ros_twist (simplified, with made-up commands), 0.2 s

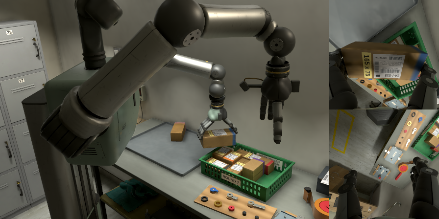R 560 0 477, 0 0 -100, 0 100 0, 126, tips 0 -75 145, 23 74 147, 0 74 147, -23 74 147. L 387 544 169, 0 1 -100, 96 28 0, 126, tips 0 90 135, 23 -89 136, 0 -90 136, -23 -88 136. Base. Camera 430 -842 869, -19 91 -37, 98 18 -7

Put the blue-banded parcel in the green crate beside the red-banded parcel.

right_twist: {linear: {x: 0.000, y: 0.000, z: 0.000}, angular: {x: 0.00, y: 0.00, z: 0.00}}
right_gripper: {position: 0.126}
right_thumb: {thumb_x: 0.000, thumb_y: 0.000, thumb_z: 0.000}
right_index: {index_x: 0.000, index_y: 0.000, index_z: 0.000}
right_middle: {middle_x: 0.000, middle_y: 0.000, middle_z: 0.000}
right_ring: {ring_x: 0.000, ring_y: 0.000, ring_z: 0.000}
left_twist: {linear: {x: 0.234, y: -0.148, z: 0.002}, angular: {x: 0.02, y: 0.00, z: 0.66}}
left_gripper: {position: 0.126}
left_thumb: {thumb_x: 0.000, thumb_y: 0.000, thumb_z: 0.000}
left_index: {index_x: 0.000, index_y: 0.000, index_z: 0.000}
left_middle: {middle_x: 0.000, middle_y: 0.000, middle_z: 0.000}
left_ring: {ring_x: 0.000, ring_y: 0.000, ring_z: 0.000}
cmd_vel: {linear: {x: 0.000, y: 0.000}, angular: {z: 0.00}}
